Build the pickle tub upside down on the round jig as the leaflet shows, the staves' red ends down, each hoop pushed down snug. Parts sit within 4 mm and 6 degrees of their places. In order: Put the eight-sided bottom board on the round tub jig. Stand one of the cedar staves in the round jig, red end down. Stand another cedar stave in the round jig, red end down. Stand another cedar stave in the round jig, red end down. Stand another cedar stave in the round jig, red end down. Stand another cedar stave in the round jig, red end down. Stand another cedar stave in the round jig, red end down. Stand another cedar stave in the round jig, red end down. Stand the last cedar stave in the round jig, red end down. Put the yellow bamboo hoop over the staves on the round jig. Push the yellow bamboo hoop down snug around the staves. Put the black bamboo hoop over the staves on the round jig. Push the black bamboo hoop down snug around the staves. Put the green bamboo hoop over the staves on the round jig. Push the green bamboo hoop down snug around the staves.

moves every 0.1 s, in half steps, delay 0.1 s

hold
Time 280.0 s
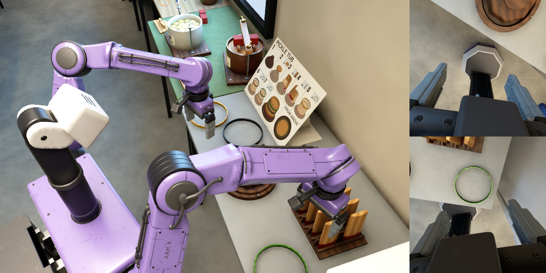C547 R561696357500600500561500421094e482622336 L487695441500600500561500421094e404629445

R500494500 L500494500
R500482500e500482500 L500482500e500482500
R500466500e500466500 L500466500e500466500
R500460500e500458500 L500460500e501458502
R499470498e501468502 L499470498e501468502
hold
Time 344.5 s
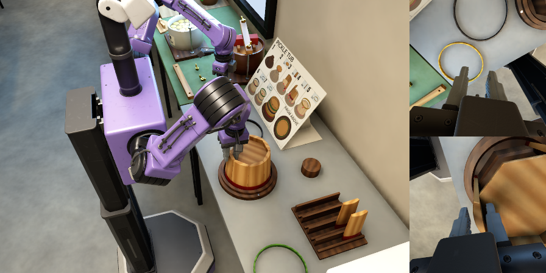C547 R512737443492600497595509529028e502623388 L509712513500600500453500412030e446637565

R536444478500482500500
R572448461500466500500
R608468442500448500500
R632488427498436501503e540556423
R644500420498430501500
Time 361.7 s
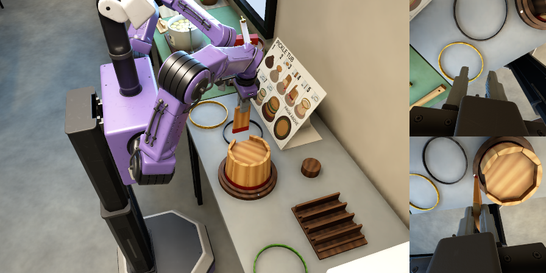C547 R523701467497600508529509405012e484612397 L509712513500600500453500412030e446637565

R502536499
R500564497
R500582497502500499500
R500596497
R500602497
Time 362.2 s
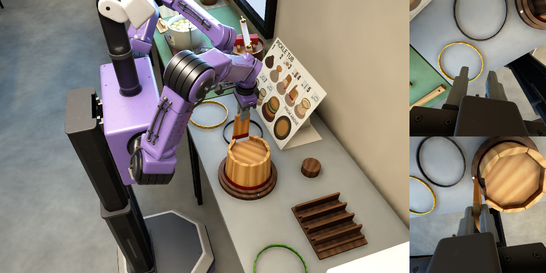C547 R523712467497600508529509405012e486614400 L509712513500600500453500412030e446637565

R499602496
R499598496
R500580497
R500562497
R500546497
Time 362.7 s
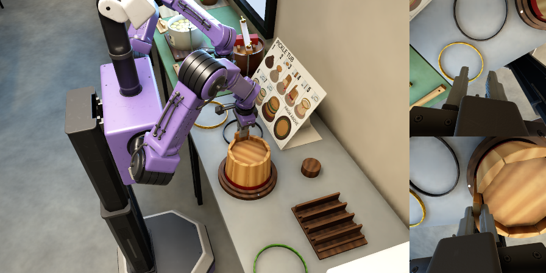C547 R524732466497600508529509405012e493619408 L509712513500600500453500412030e446637565

R499534496
R500522497500498500500
hold
hold
hold
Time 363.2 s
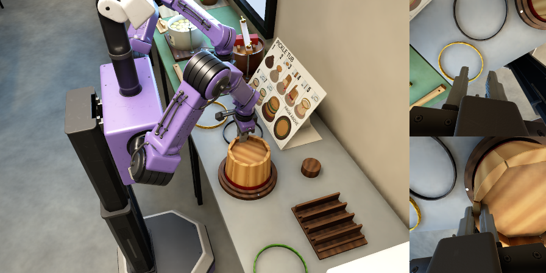C547 R524737466497600509529509405012e496622411 L508712513500600500453500412030e446637565

hold
R500504500500500500516
hold
R500502500
hold
R500490500 L501508504500506500500
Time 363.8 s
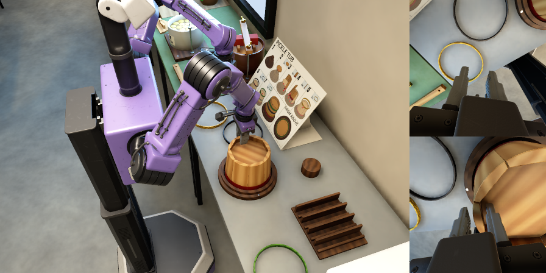C547 R524738466497600509530509405028e496622411 L509712513500600500453500412030e446637565

R499472498 L503522513500514500500
R501450494499496498503 L504546527500530500500
R504428489500488497500 L507570543500546500500e504558536
R511420473501474494509 L509594558500562500500e504580546
R517422452502456490500 L510612569500574500500e500588547
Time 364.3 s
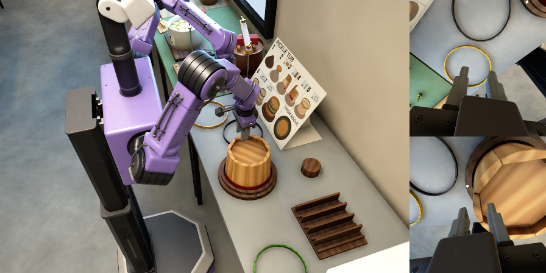C547 R524729464498600509533509406039e493619408 L510721518500600500437500422030e447642568

R525438433504438486511e495482393 L513624575500580500500e497588541
R528458420506428482500e504496380 L512630578502584499500
R530476413509422482510e511512372 L512630571502578499500
R528490412510420484500e514526366 L510624562502568499500
R527496413511418485510e515542361 L508608545502550499500
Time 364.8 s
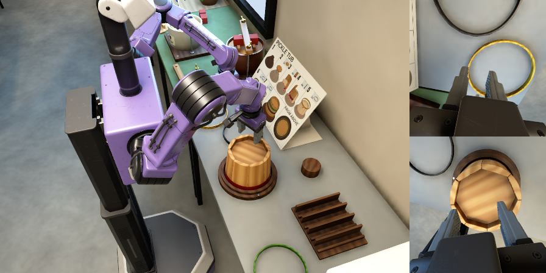C547 R529718449504599514573507432060e492616385 L512747534499600500405499470030e447660577

R527502413513418487500e515560355 L506582529500530497500
R527508413515418487510e513578355 L503554513500514497500
R524516413517420489500e509596360
R522530414516422492509e507610373
R522544417516424494500 L502502499500500500500
